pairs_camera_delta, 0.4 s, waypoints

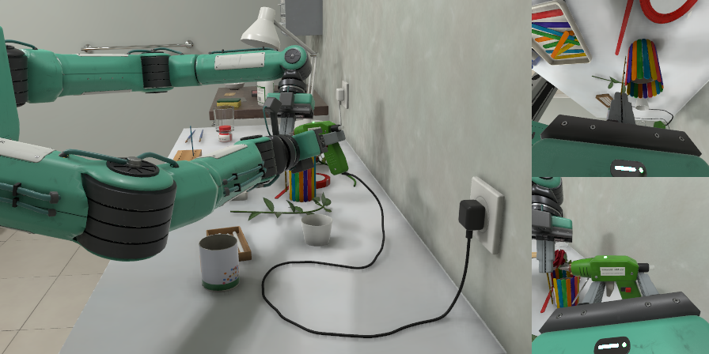R 125 -76 1068, 70 -22 68, 66 -18 -73, 55. L 45 -79 1234, -14 96 -24, 95 7 -29, 1. Base. Camera 438, -4 -95 -30

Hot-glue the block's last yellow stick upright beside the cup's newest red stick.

R: position x=+0 y=+0 z=+0 | L: position x=+5 y=+5 z=+0 rotation rx=+0.9 ry=+12.0 rz=+4.1 grip=-1 | base forward=+0 left=+0 turn_left=+0.0
